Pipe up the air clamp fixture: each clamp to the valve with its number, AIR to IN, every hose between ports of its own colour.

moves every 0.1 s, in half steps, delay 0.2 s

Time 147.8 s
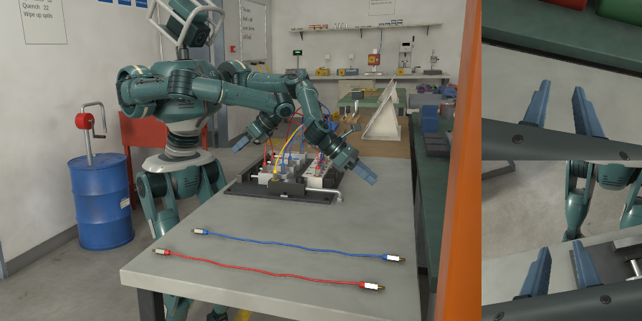C514 R491573574431566528538500593028e457518546 L593589533573562471463500407028e549526617

R500500500
hold
B501499500
B502497500
B504494500
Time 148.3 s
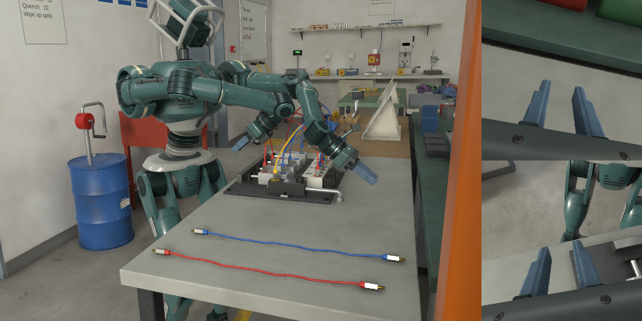C514 R491573574431566528538500593028e457518546 L593589533574561471463500407028e549526617

B506490500
B508486500
B510483500
B512480500
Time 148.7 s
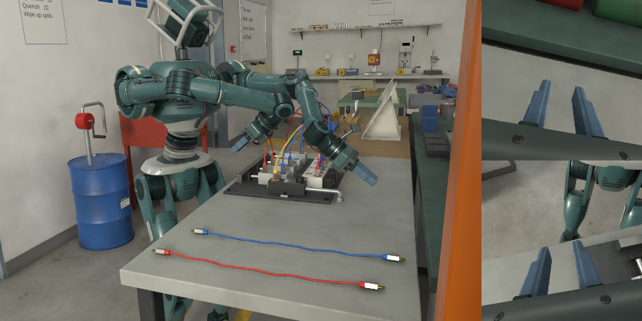C514 R490573571431566528538500593028e456518543 L591589529573561471463500407028e548526615

B514477500
B515474500
B516471500
B518469500
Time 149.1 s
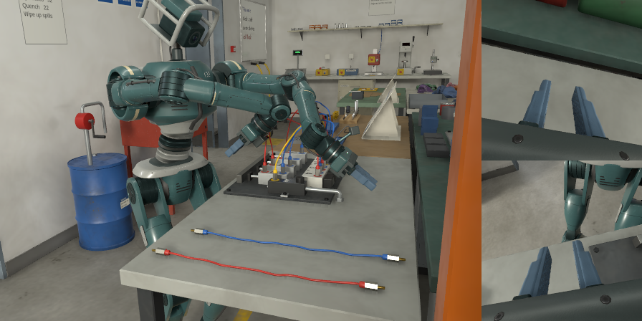C514 R486573561431566528538500593028e453518534 L588589520573561471463500407028e544526606

B520467500
B521465500
B521463500
B522462500
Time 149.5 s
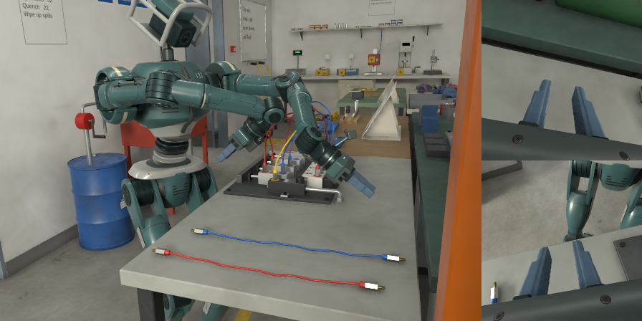C514 R480573546431566528538500593028e447518520 L582589505573561471463500407028e539526592

B523462500
B524461500
B523460500
B523460500
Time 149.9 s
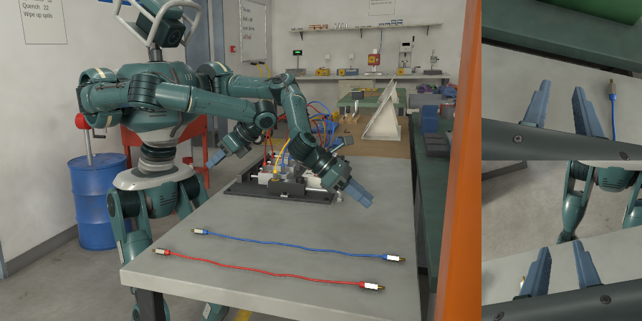C514 R473573529431566528538500593028e440518503 L575589487574561471463500407028e532526574

B523461500
B523461500
B523462500
B522463500
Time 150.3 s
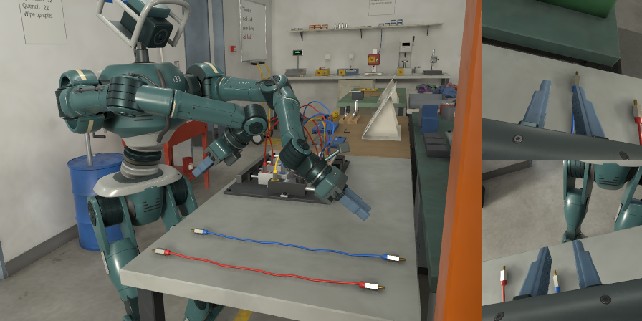C514 R466573510431566528538500593028e433518485 L567589469574561471463500407028e525526556

B521465500
B520466500
B519468500
B517471500
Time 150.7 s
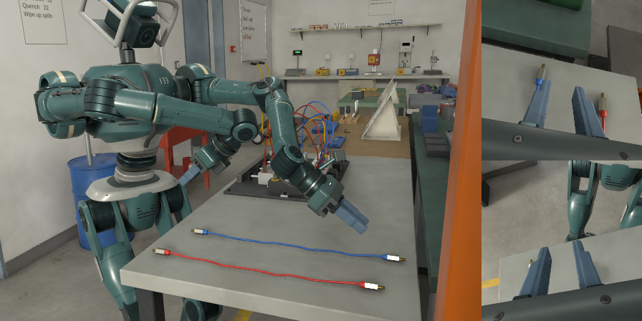C514 R459573494431566528538500593028e426518467 L561589452574561471463500407028e518526539

B515474500
B514476500
B513479500
B511482500
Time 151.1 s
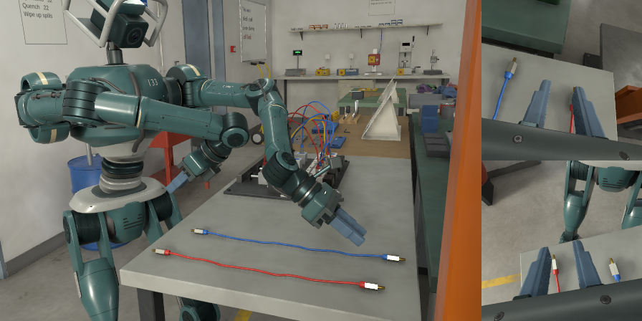C514 R454573480431566528538500593028e421518454 L556589439574561471463500407028e513526525

B508485500
B506489500
B505492500
hold
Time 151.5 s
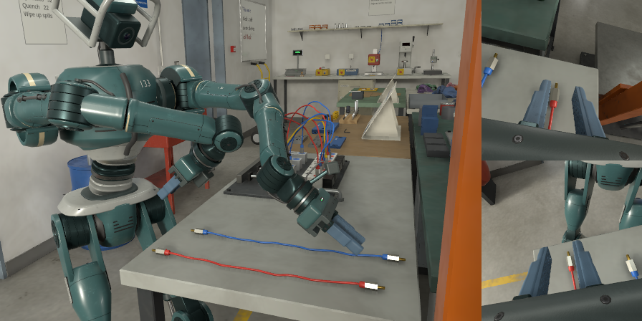C514 R451574472431566528538500593028e417518445 L552589431574561471463500407028e509526516

hold
hold
hold
hold
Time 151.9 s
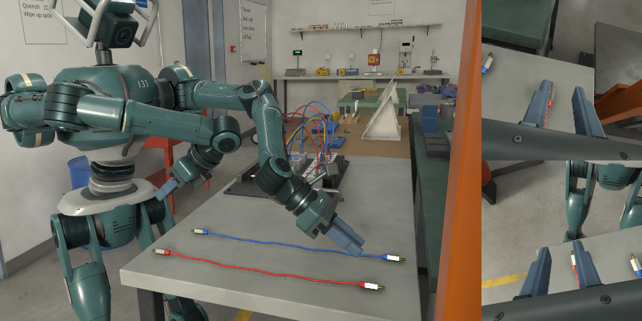C514 R450573471431566528538500593028e416518443 L552589429574561471463500407028e508526514

R502512501e504496505 L502500504
R502530504e510498510 L503502510
R502556507e516516512 L505514514
R504578508 L505526514
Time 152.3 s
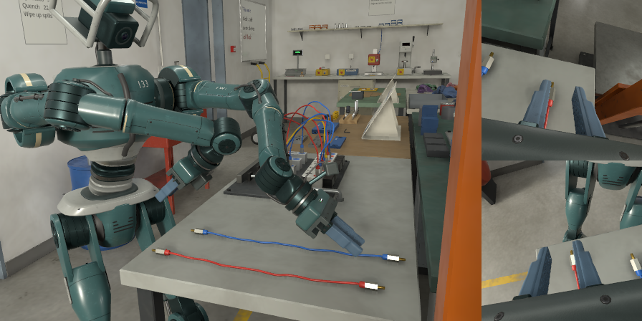C514 R451575471431566528538500593028e417518443 L552589430573561471463500407028e509526514

R504590508498498499500 L501536508
R504588505 L500536503
R502566504 L500528500
R500542500 L500516500
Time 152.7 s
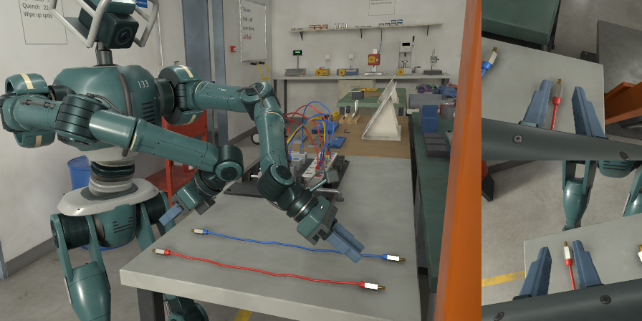C514 R451592473431567527537500593028e420525446 L553595432573561471463500407028e510528516

R500520500 L500506500
hold
hold
hold
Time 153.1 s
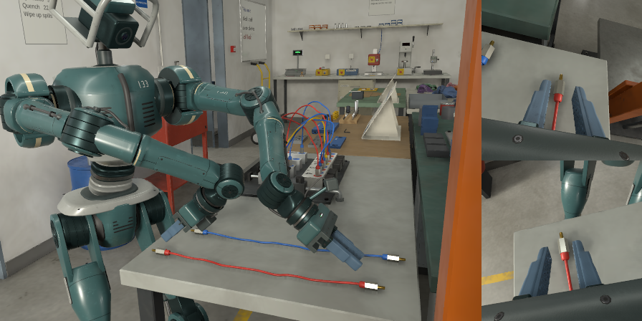C514 R451600473431567527537500593028e421532447 L553598432574561471463500407028e509531515

R497508500 L501510498500498500500
R494520501 L504522498
R493536500 L505538496502498501500
R493546500501500498500 L508548496502498501500
R494542501 L504544498
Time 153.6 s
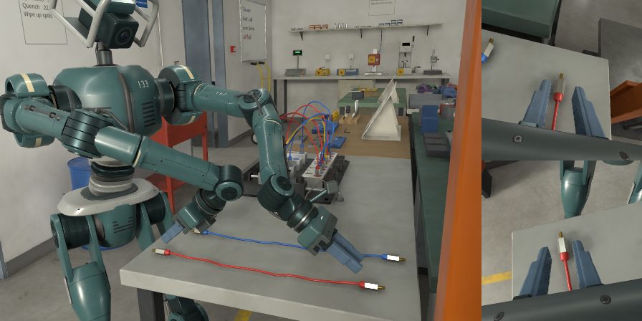C514 R451602473431567527537500593028e421533447 L553600432574561472464500407028e508532514

R498528499 L503530500
R500516500 L500514500
R500506500500500500472 L500508500500500500472
R500502500 L500502500
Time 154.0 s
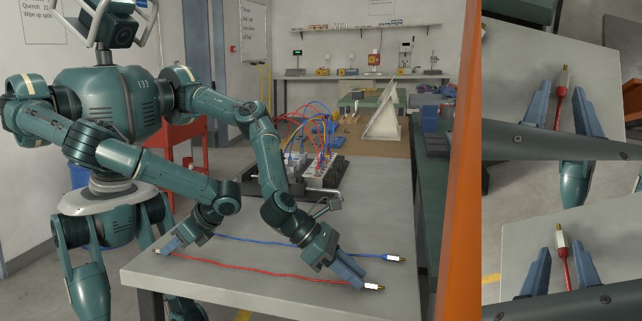C514 R450610473431567528537500593028e421538448 L554608431574562473465500406028e505540512

hold
hold
hold
hold
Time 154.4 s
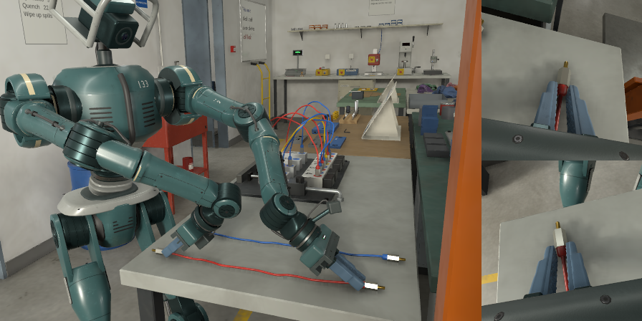C514 R450611473431567527537500593012e421538448 L554609431574562473465500406012e504540512

hold
hold
R503484500e498480499 L499482502499498502500
R506462499498498496500 L496462502499496504500
R510428500495496484500 L496430505497490518500
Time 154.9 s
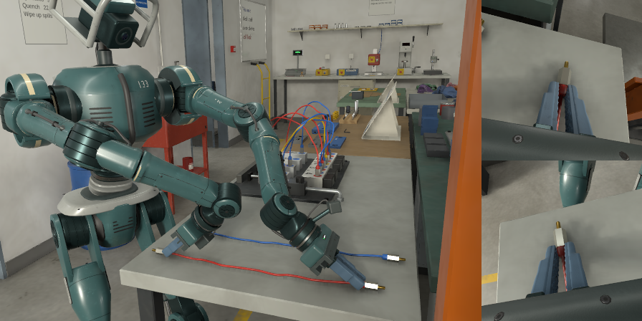C514 R450610473431567528537500593010e421538448 L554609431574562473465500406010e504540512

R513400503493496470500 L492406507494484534500
R516382502492496458500 L493384512493478545500
R518374503490494454500e444386467 L489376514491476551500
R519372505488494453500e440388479 L486374522491474554500
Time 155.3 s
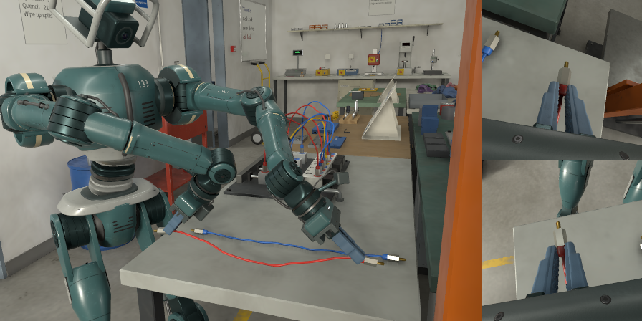C514 R452593473442578523534498594010e418525443 L553593433564573477474492404010e509530515

R521370506486494452500e436396489 L481374528491472554500
R522370507488494450500e432408493 L472374534491472554500
R527372508488494450500e439420501 L467374540491472554500
R545382520487492447500e454434510 L464382550490472556500
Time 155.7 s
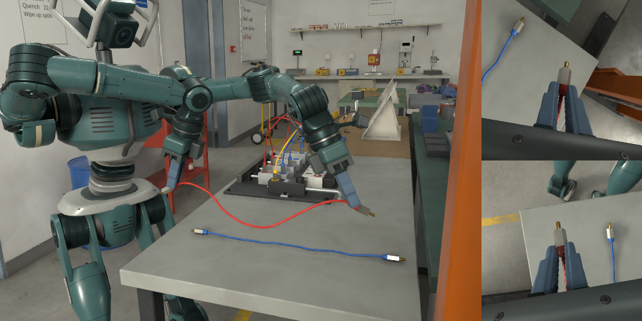C514 R456566474473596512529496596010e405501438 L549566438536592482499481402010e514517521

R569400535485492443500e477444523 L465396562490472556500
R596432553485492443500e507458533 L479420570492472557500
R612462568487494445500e534470544 L496444575492472557500
R621484575487494447500e551480552 L514470581492472557500
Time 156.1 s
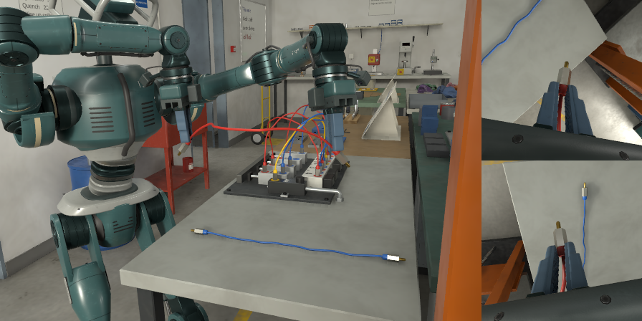C514 R468543479513599502521496598010e395486441 L542541449501598479527479406010e517507529

R623492576489494449500e559486558 L528488589491472554500
R618496573489494451500e558492562 L534496591491474551500
R606496566488494456500 L533496586492478547500
R578498550493494467500 L528496562496484535500
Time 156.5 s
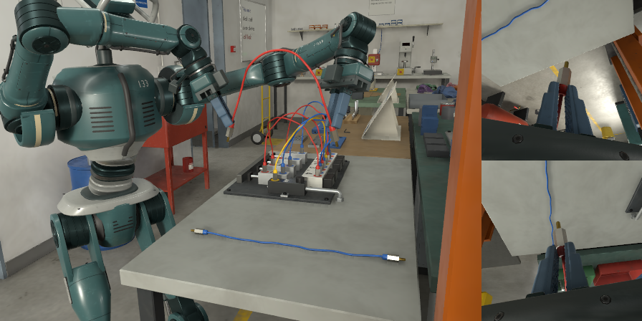C514 R493539495548587495515497599010e405481452 L545535467468589469552489415010e525509543

R550498530496496479500 L523498535499490522500
R524500511497500490500 L513500513500494510500
hold
hold
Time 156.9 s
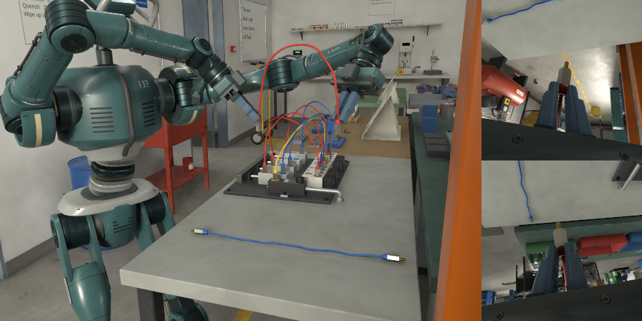C514 R508538505566575492512500599010e414481462 L551534479452579462562500421010e528514552

R498502499500500500500
hold
L500500500
hold
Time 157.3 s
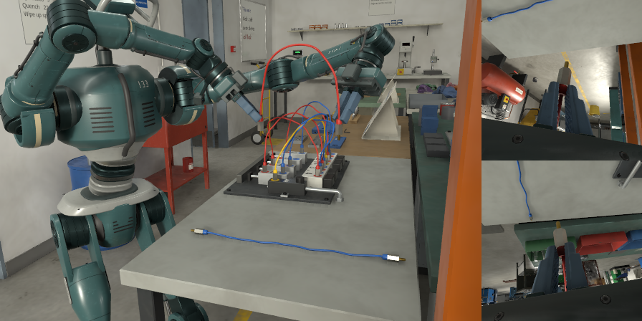C514 R508538505566574492512500599010e415481463 L551534479452579462562500422010e528514552

B500501501
B499503503
B497507507
B495511511
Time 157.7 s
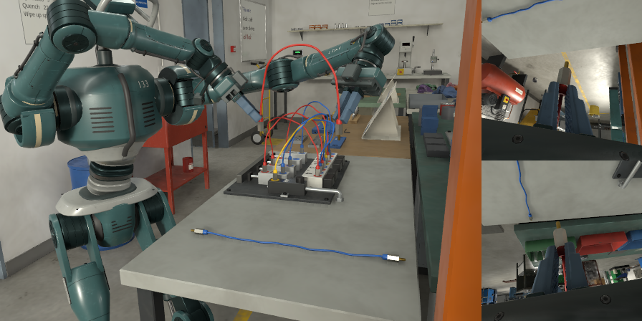C514 R508538505566575492512500599010e415481463 L551534479452579462562500422010e528514552

B493515515
B492519519
B491522523
B489525527
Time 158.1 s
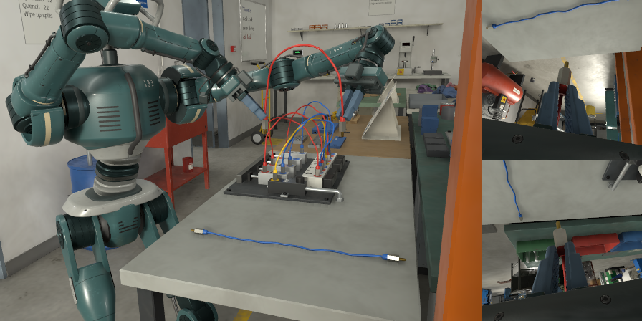C514 R512538514566575494508500600010e419481467 L556535490453579460565500424010e530514560

B487528530
B486531533
B486534535
B485536536
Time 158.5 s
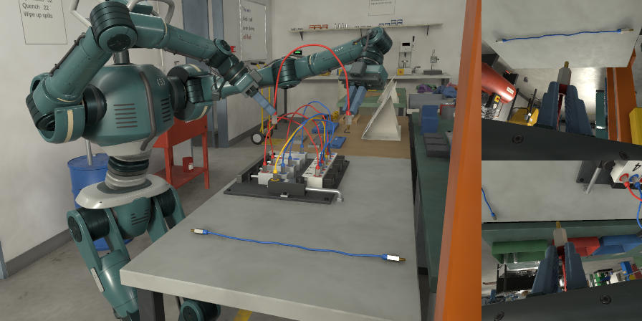C514 R520538534567575500500500600010e431481479 L566534513457579456571500430010e534514580

B484537538
B483537539
B482538540
B482538540
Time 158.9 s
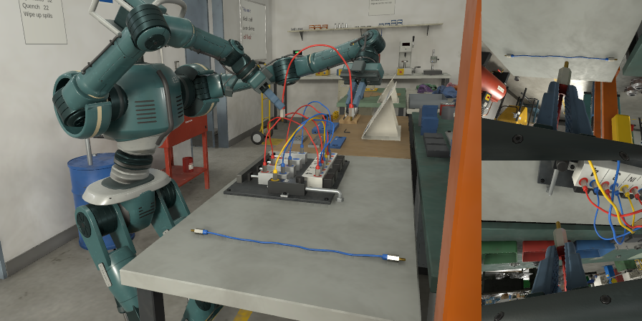C514 R528538562566575507489500599010e445481497 L576535547462579452578500438010e537514609

B483538540
B484537540
B484537539
B484535537
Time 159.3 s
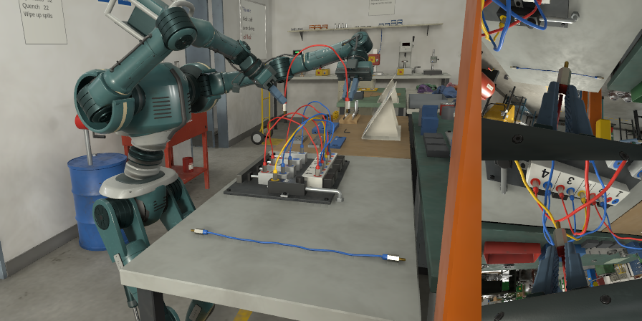C514 R533538593565575515477500597010e458481519 L582535584468579448585500448010e536514641

B485533534
B486530532
B488528529
B489525526
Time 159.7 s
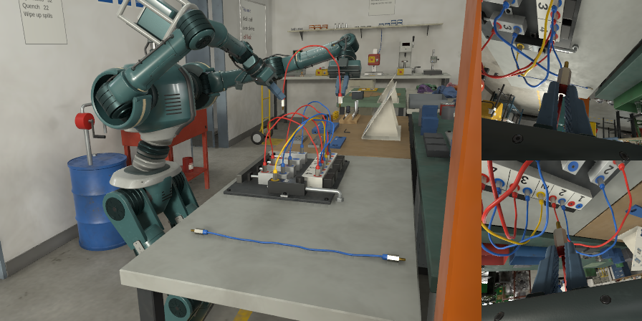C514 R534538622563575522467500594010e468481540 L584534618474579444590500457010e532514670

B491522523
B492519519
B494515515
B496511511
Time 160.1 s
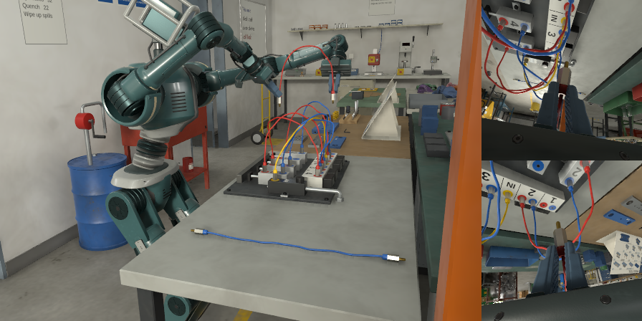C514 R533538642561575526460500592010e474481556 L583535641478579443593500464010e527514690

B497506507
hold
hold
hold
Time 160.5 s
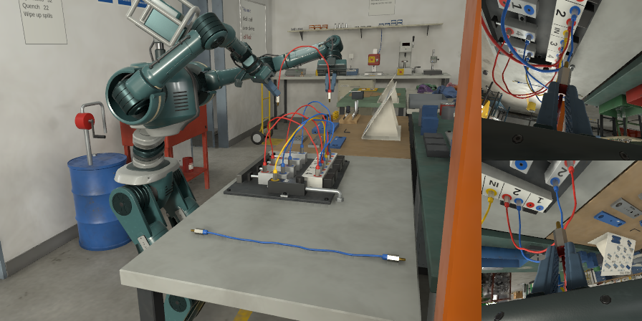C514 R532538649560575528457500590010e476481564 L583535650480579442594500467010e524514700

hold
hold
hold
hold
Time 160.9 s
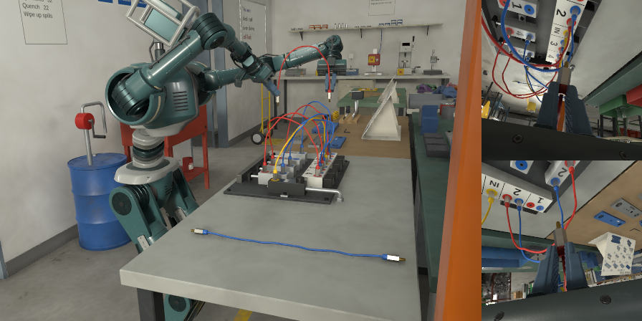C514 R532538649560575528457500590010e476481563 L582535650480579442594500467010e524514699

hold
hold
hold
R500516497 L500518497
R501538496 L499542494
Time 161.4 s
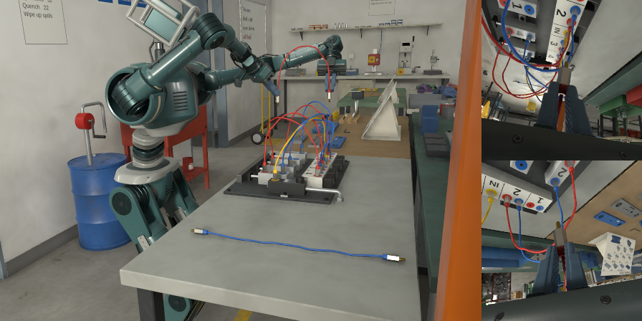C514 R532538649560575528457500590010e476481563 L582535650480579442594500467010e524514699

R504574491500502500500 L503578490500502500500
R507604488 L505608486
R505624486500502500500 L505630484500504500500
R505630486500504500500 L504636485
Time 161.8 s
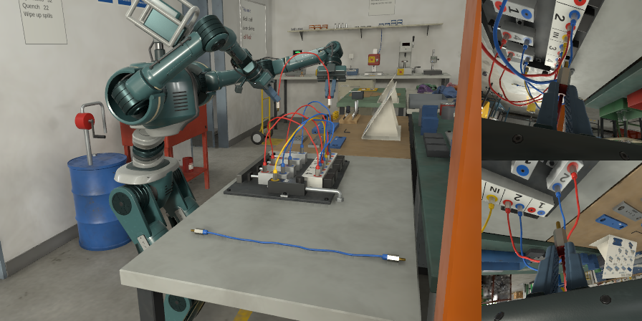C514 R533546648561575528458500591010e477483564 L582543649479579442594500466010e524518701

R504626488 L503632487500502500500
R501616488e536584500 L503622490500502500500
R500586493e529578492 L502592494
R501554496e519560492 L501558496
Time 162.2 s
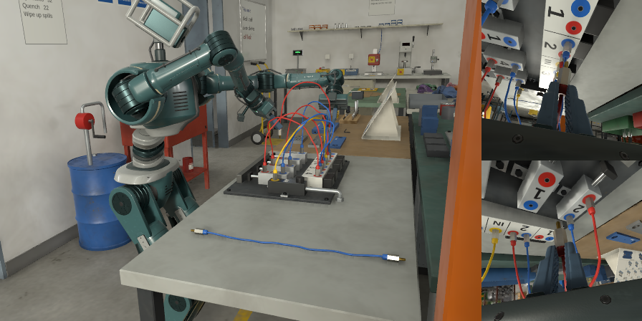C514 R534573645561575527460500592010e484495567 L583571645478579442593500464010e525531701

R500524500 L498526499501500498500
hold
R500500500
hold
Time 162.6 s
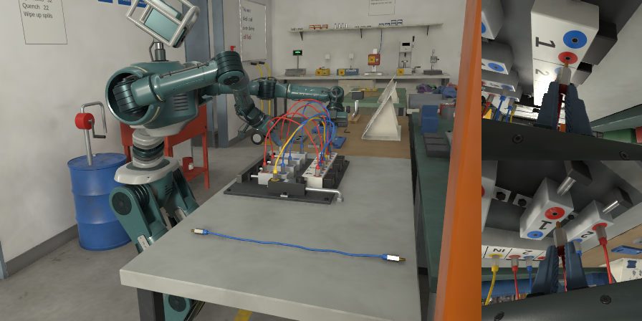C514 R534587644561574527460500591010e488508565 L584585644477579442593500463010e525537699

hold
L503498500499500502500
L503500500498500503500
L501504498
L500508500
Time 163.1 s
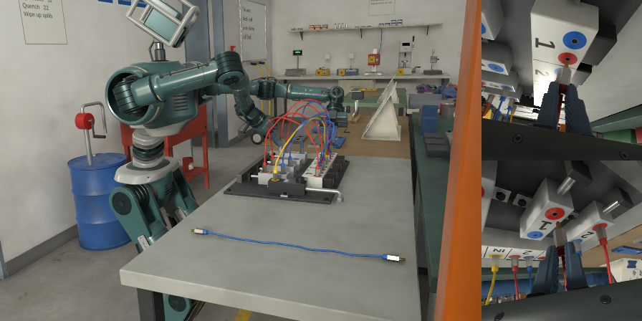C514 R534587644561575527460500591010e488508565 L584585644477578442593500463010e525537698

L500508500
L500510500
L500514500
L500518500
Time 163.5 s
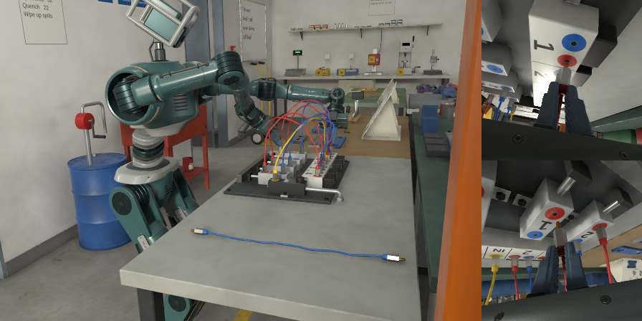C514 R534587644561575527460500591010e488508565 L584587644476578442593501463010e525537697

L500522500
L500526500
L500528500
L497536500
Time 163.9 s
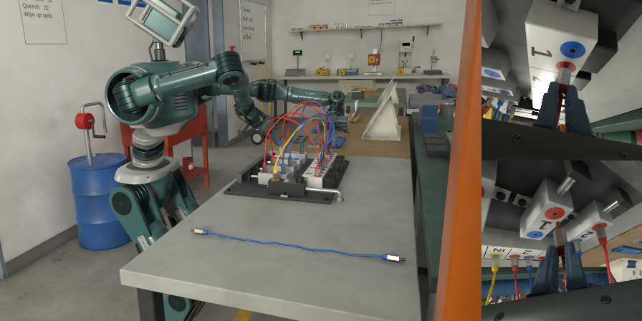C514 R533586644561574527460500591010e488508565 L584589644477577441593500463010e525539696

R503502500 L499542502
L498542503
L498552503
L498554503
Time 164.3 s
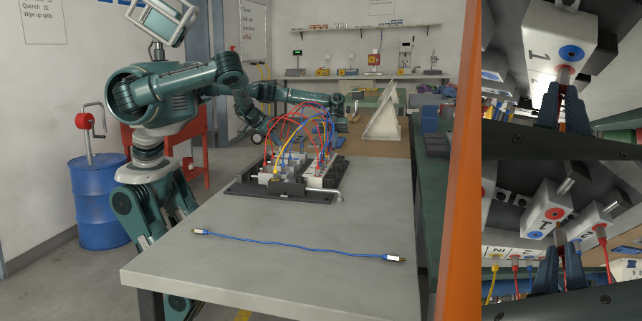C514 R533586644561574527460500591010e488508565 L584591643477576440593500463010e525540695

L496554502
L496546499
L496520499
L497496498
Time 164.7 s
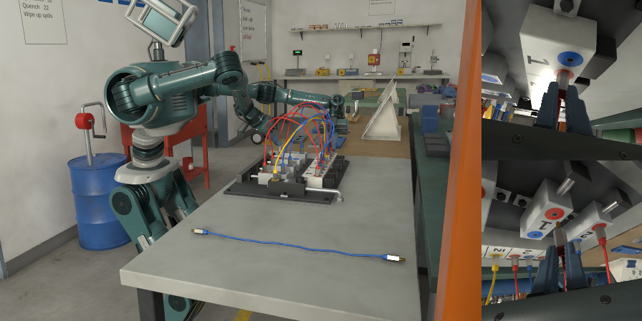C514 R533586644561574527460500591010e488508565 L585592644477576439593499464011e526541694

L497490498
L497488498
hold
hold
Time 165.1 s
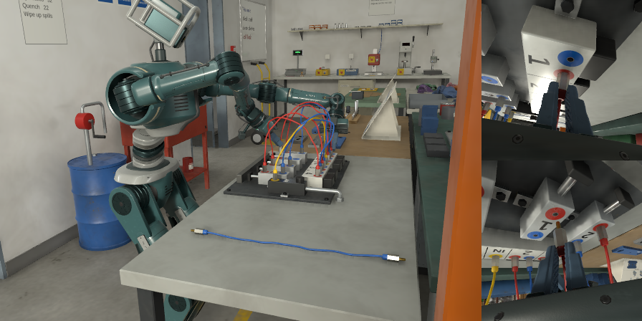C514 R534587644561575527460500591010e488508565 L585592644477579443593501464010e525540696

L498498499500500500500
hold
hold
hold
L500500500500500500500
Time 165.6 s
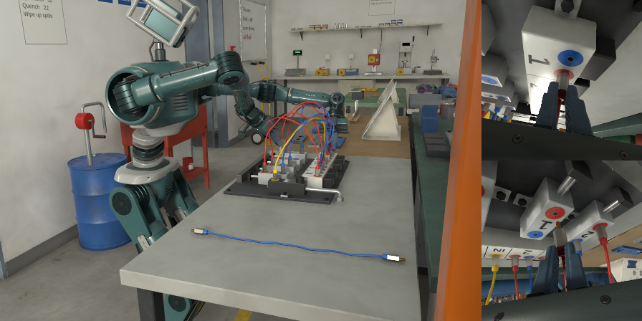C514 R534586644561575527460500591010e488508565 L585592644478579443593500464010e525539696

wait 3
L500498500500500500517
R497506498501500498500 L498494499499500502500
R494510495501500496500 L497492498498500503500
R494512495 L497496498
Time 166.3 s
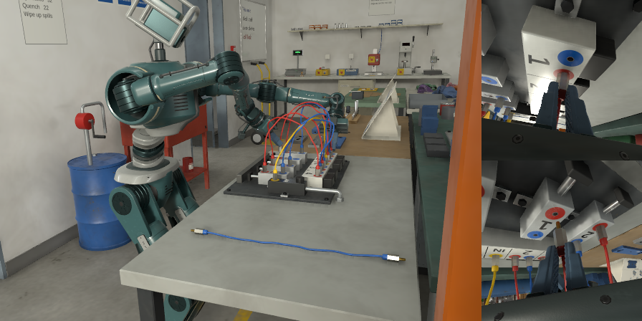C514 R534587644561575527460500591010e488508565 L585592644478579443593500464013e525539696

R497510498
R500508500 L500500500
R502510501
R500514500
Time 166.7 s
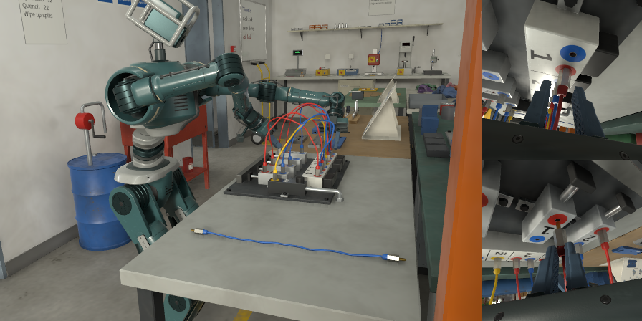C514 R533589643562573527460501591010e489509565 L584591644477578442593501464028e525539696

R500518500e505526496 L502496501
R498522499e506534492 L504484511
R500526497e505532494 L510470520
R500528497e504528498 L514446534
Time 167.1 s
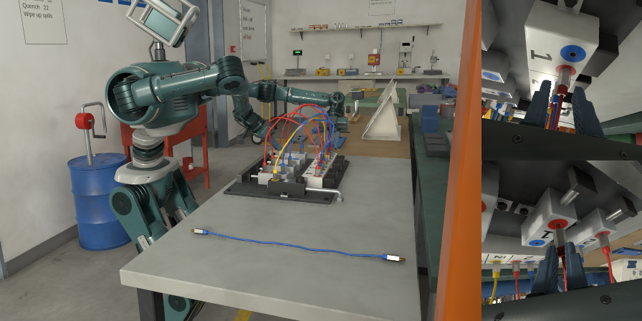C514 R533591644563573527460501591011e489512564 L584590644477578442593501464028e525539696

R500536497 L517428541497502500500
R500540497 L516436535
R500540497 L511456521
R500542497 L507480510502500501500
